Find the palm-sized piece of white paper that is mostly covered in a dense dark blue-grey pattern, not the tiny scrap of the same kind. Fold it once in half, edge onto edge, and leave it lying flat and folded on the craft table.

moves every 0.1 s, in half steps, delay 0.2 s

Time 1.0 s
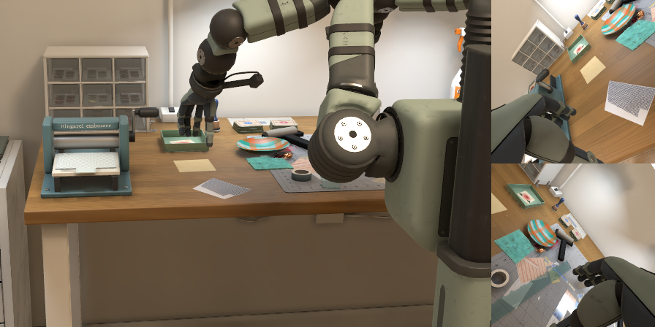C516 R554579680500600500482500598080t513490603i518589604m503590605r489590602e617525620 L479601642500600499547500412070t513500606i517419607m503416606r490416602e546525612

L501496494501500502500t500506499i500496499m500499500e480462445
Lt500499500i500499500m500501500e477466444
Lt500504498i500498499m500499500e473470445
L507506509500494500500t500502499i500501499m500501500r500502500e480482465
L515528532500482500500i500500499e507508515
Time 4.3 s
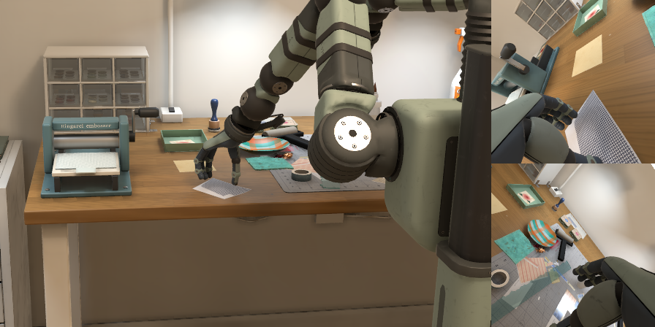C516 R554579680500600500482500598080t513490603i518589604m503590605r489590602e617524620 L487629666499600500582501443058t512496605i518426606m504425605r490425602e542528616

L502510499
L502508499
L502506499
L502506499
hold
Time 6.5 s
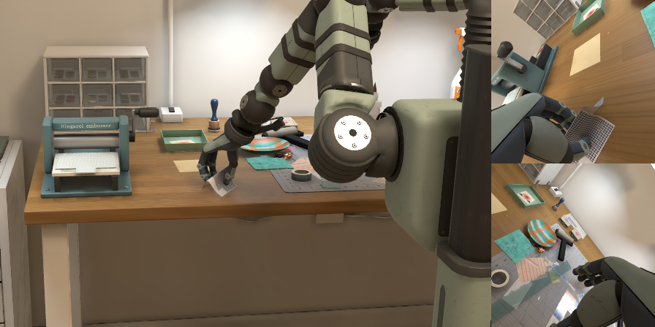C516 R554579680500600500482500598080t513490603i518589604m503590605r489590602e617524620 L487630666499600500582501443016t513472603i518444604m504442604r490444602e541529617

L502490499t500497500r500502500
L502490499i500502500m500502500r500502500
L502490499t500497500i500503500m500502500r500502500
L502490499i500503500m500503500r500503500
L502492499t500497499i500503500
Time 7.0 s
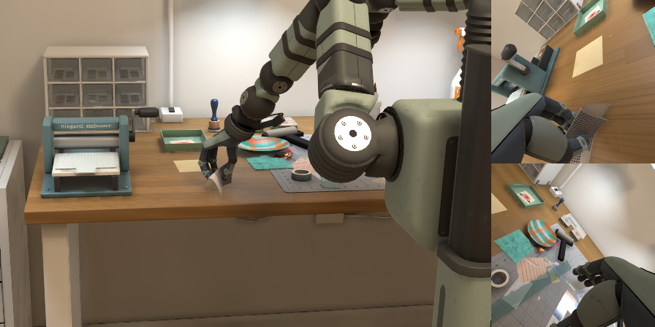C516 R554579680500600500482500598080t513490603i518589604m503590605r489590602e617524620 L487627666499600500582501443008t514468602i518448604m504446604r490448602e542528616

Li500503500m500503500r500503500
Lt500497500
Lt500498500m500502500r500502500
L503498498t500498500i500502500m500502500r500502500
Lt500497499i500503499m500502500r500502500
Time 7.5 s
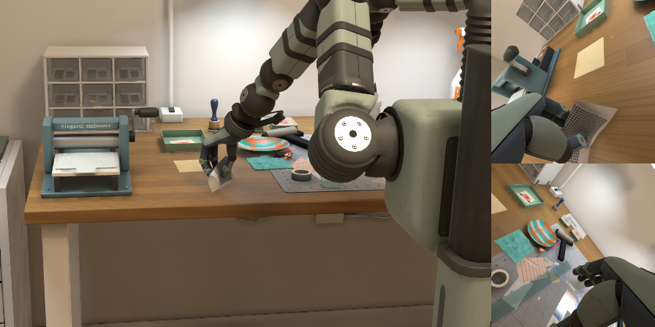C516 R554579680500600500482500598080t513490603i518589604m503590605r489590602e617524620 L487626666499600500582501443001t514465602i518452604m504450604r490452602e542527615

Lm500502500r500502500
Lt500497499i500503499r500502500
hold
hold
Lr500501500e488498497
Lt500498500m500501500e463492488
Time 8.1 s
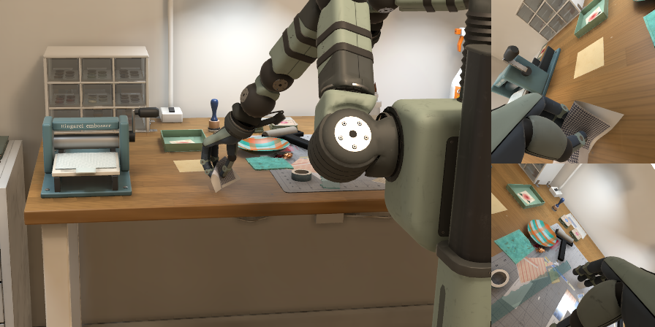C516 R554579680500600500482500598080t513490603i518589604m503590605r489590602e617524620 L488626666499600500582501443000t514464602i518453604m504453604r490455602e542527615

L502496499e444488483
Le436490479
Lr500501500e434496480
Le435502482
L501496502501500502500e437506483
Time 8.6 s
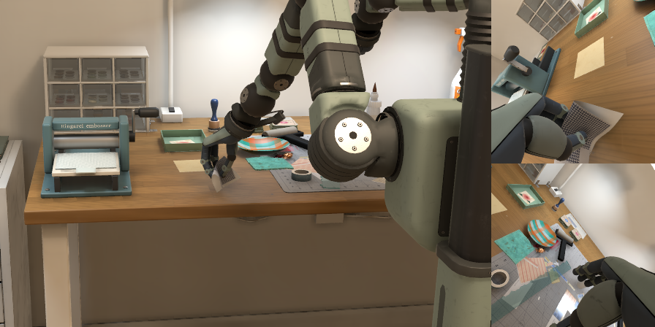C516 R554579680500600500482500598080t513490603i518589604m503590605r489590602e617524620 L488626666499600500582501443000t513464602i518452604m504453605r490456602e531525611

L500488500502500503500e459504486
L500478500504500505500
L500476500509500511500
L500480500512500519500
L498490501517498525500
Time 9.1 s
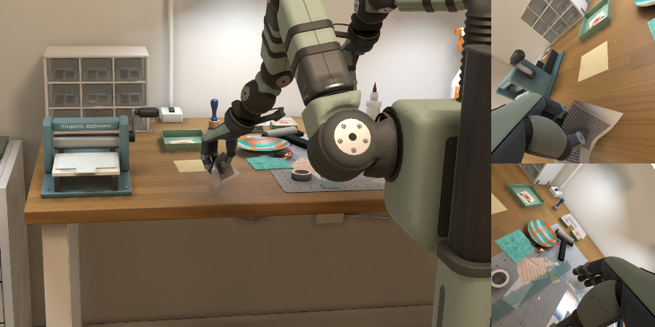C516 R554579680500600500482500598080t513490603i518589604m503590605r489590602e617524620 L487624666496600503582504443000t513464602i518452604m504453605r490457602e519524606

L495496504519498528500
L495502504520500530500
L496506501520500530500
L499510498519500528500
L503514498518500527500e541554559
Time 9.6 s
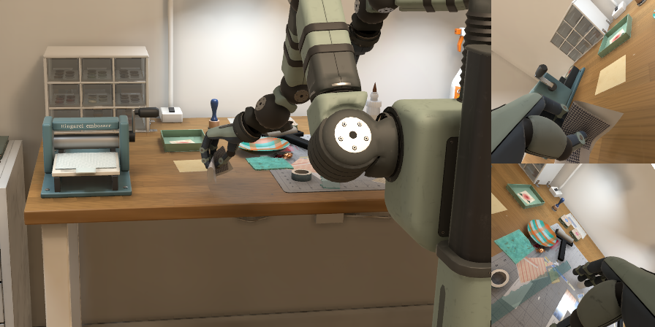C516 R554579680500600500482500598080t513490603i518589604m503590605r489590602e617525620 L485622668472594519578534447000t513464602i518452604m504453605r490457602e529526612

L512518493516500521500e539560556
L519522485512500516500e545562548
L522522483509500511500e541552537
L525522483e518538524
L522518483e502526516
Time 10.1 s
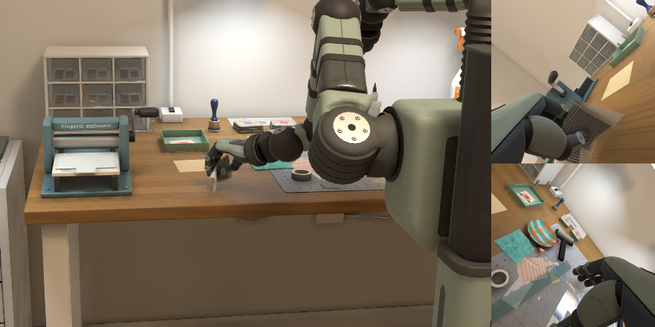C516 R554579680500600500482500598080t513490603i518589604m503590605r489590602e617524620 L486626667454583532568556453000t513464602i518452604m504453605r490457602e541540626

L519516485e500518513
L514512489494500492500t500501500i499502500r500499500e483494498
L509508493488500484500t500504501i499500500m500499500r500496500e461466479
L506504495487500480500t499509502i500495501m500494501r500493499
L505504496486500478500t499506502i500497501m500497501r500494500
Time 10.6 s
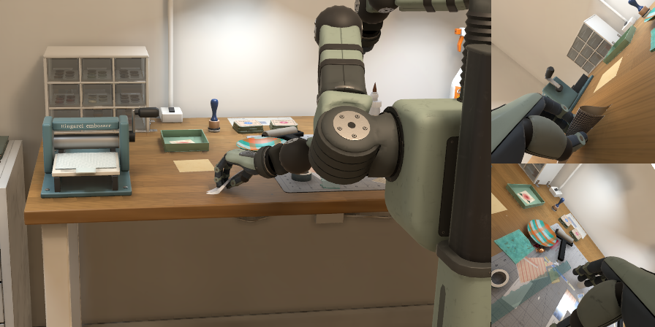C516 R554579680500600500482500598080t513490603i518589604m503590605r489590602e617524620 L491631663456585530570553452000t513465603i517453605m504453605r490456602e543545630

L505502496486500478500t499510502i501495501m500495501r500493500
L505504496486500478500i500499500m500499500r500498500
L506506498484500479500t499515502i500497500m500497500r500496500
L506506498483500478500i500501500m500500499r499500500
L505506496484500477500t499519503i500497500m500497500r500497500
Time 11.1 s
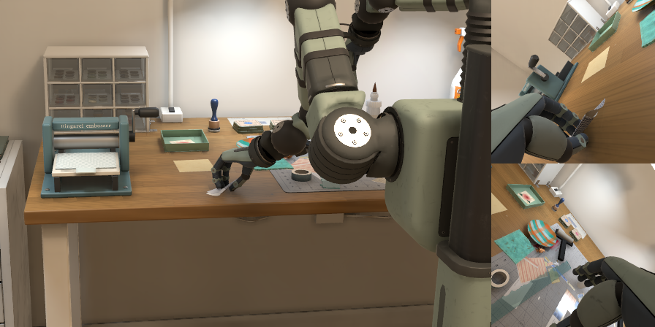C516 R554579680500600500482500598080t513490603i518589604m503590605r489590602e617525620 L492632662474595518578532447006t513466603i518448606m504448606r490448602e529534620

L505506496486500478500t500519503i500499500m500499500r500499500
L505504496483500478500t500522502i500495499m500496500r500496500
L505502496483500478500t500520502i500499500m500499500r500499500
L504500495484502479500t499520501i500496500m500496500r500496500
L502498496484502479500t499518499i500494500m500493500r500493500
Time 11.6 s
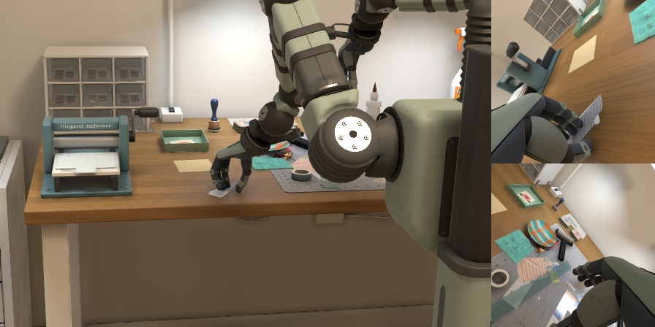C516 R554579680500600500482500598080t513490603i518589604m503590605r489590602e617525620 L494632662495600504583507444023t513479604i518444605m504444605r489444602e517529610

L502496496489500486500t500505500i500491500m500491500r500492500
Lt500494500i500492500m500492500
Lt500490500i500493500m500494500
Lt500492500m500496500
hold
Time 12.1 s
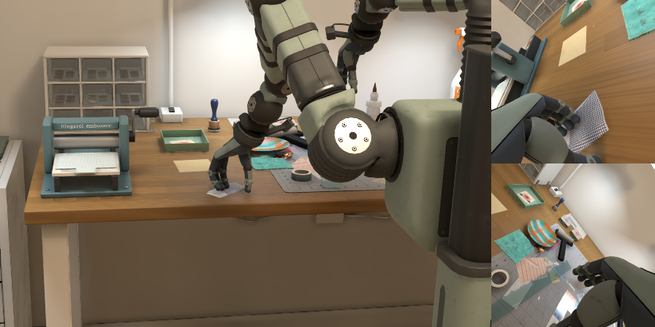C516 R554579680500600500482500598080t513490603i518589604m503590605r489590602e617525620 L495632661507600495582491443044t512492605i518436605m504435605r489436602e511528606

Lt500498500i500499500m500499500
Lt500501500i500499500m500499500r500498500
L502502499501500502500t500501500
L503502498502500503500t500499500r500501500
L505504496506500508500t500498500i500503500m500503500
L505506496510500513500t500496499i500502500m500501500r500504500
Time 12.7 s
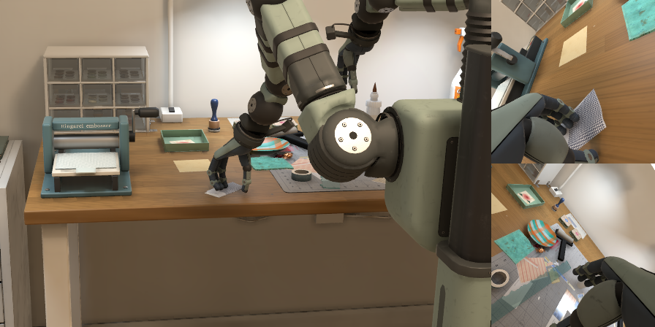C516 R554579680500600500482500598080t513490603i518589604m503590605r489590602e617525620 L495632661506600496582492443042t512487604i518433605m504433605r489434602e511528606

L505506496507500509500t500499500i500500501r500501500
Li500502500m500502500
Lt500498500m500501500r500502500
Lt501493499i500505499m500502500r500503500
Lt501490498i500506499m500502500r500503500
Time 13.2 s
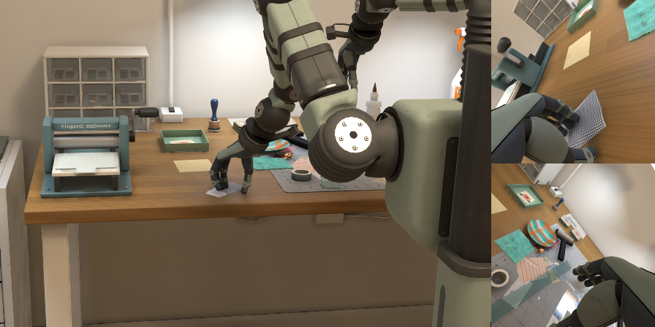C516 R554579680500600500482500598080t513490603i518589604m503590605r489590602e617525620 L495633661499600501582501443037t513484604i518435605m504435605r489436602e514528608

Lt501490498i500506499m500503500r500502500
L502502499t500492499i500506500m500503500r500502500
Lr500502500
L502502499t500495500i500503500m500504500r500503500
Lt500496499i500503499m500504500r500503500
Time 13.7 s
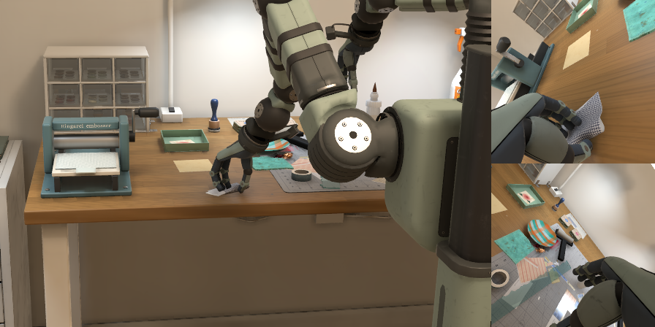C516 R554579680500600500482500598080t513490603i518589604m503590605r489590602e617525620 L495633661499600501582501443022t513474603i518442605m503437604r489441602e514528608

Lm500504500r500503500
Lt500499500i500501500
Lt499501501i500499501r500502500
Lt499503501m500502500
Lr500502500
hold
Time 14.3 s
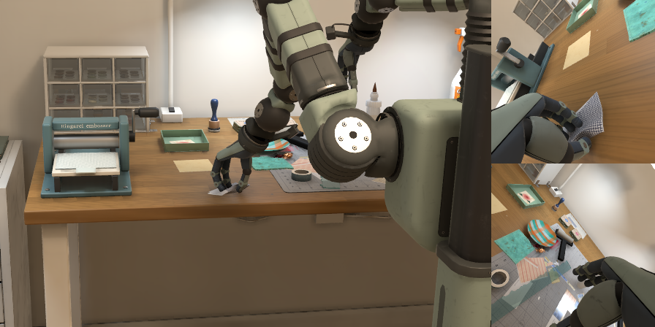C516 R554579680500600500482500598080t513490603i518589604m503590605r489590602e617525620 L495633661499600501582501443018t513473603i518444605m503440605r490445602e514528608

L500498497t500503501i500498501r500499500
L502490496t500504501m500501501r500497500
L505482496498498497500t500509501i500494501m500497501r500492500
L508474497496498495500t500504500i500499500m500501500r500496500
L511472494495500494500t500505500i500496500m500498500r500495500
L513472490494502492500t500501500i500500499m500501500r500499500
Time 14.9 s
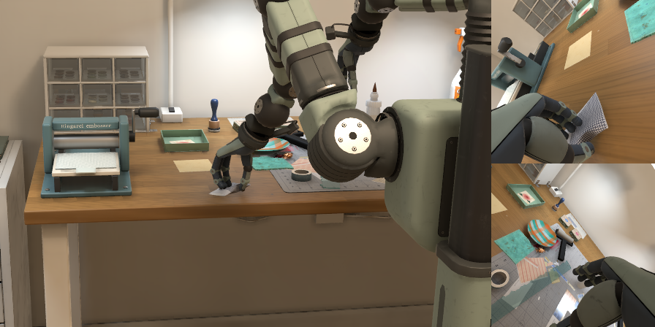C516 R554579680500600500482500598080t513490603i518589604m503590605r489590602e617525620 L495630661501600499583499444027t513480604i518441606m503440605r489441602e514527606

L517480487494500492500t500503500i500497500m500497500r500497500
L523488484495500494500
L519494488498500497500
hold
hold
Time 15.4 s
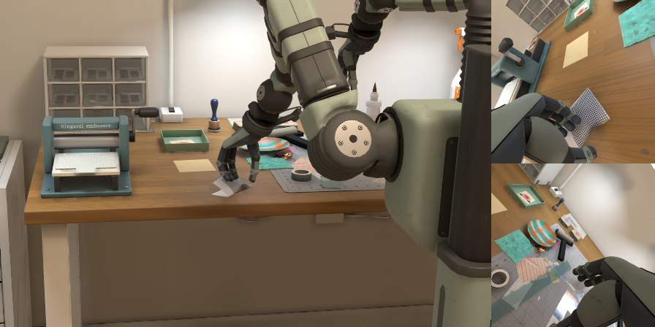C516 R554579680500600500482500598080t513490603i518589604m503590605r489590602e617525620 L500625658508600495582491444033t513484604i518438606m503438605r489437602e514523601

hold
L506510495499500498500t500501500i500499500m500499500r500499500
L511520491498500497500
L509520493
L505516496
L503514498
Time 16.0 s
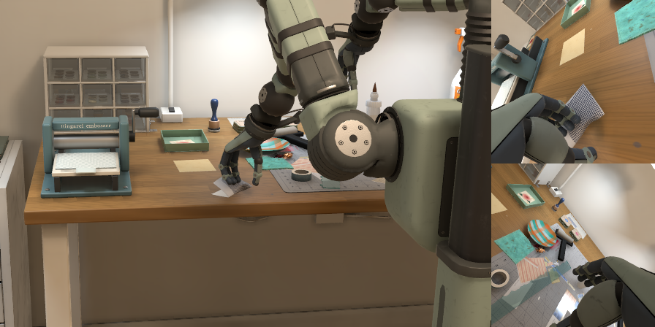C516 R554579680500600500482500598080t513490603i518589604m503590605r489590602e617525620 L501628657509599494582489444035t513484604i518437606m503436605r489436602e514524602

L503514498
L502510499
L502508499
L502506499
L503508498i500499500
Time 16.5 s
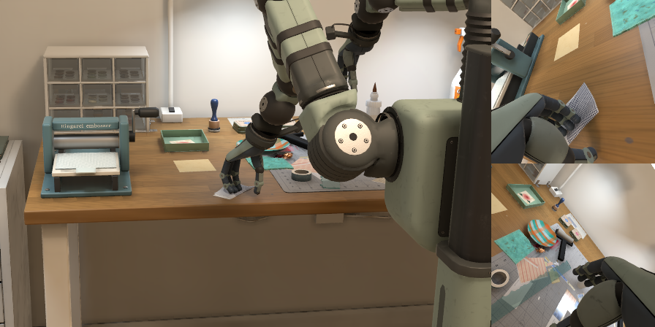C516 R554579680500600500482500598080t513490603i518589604m503590605r489590602e617525620 L501632656509599493582489444035t513485604i518437606m503436605r489436602e514526604

L503508498499500498500
hold
Li500498500
hold
L503504498
L503496498500500500500
L503486498502500503500t500502500i500495501m500497501r500498500
L503472498505500506500i500495501m500497501
